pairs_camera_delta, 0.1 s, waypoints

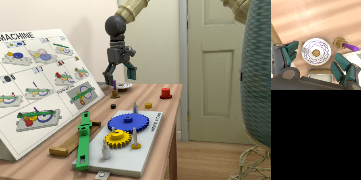R -61 -37 921, 8 95 29, -77 25 -59, 106. Camera 268, -8 -95 -29

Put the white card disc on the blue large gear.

position x=-1 y=+10 z=+1 rotation rx=-0.1 ry=-0.3 rz=+0.0
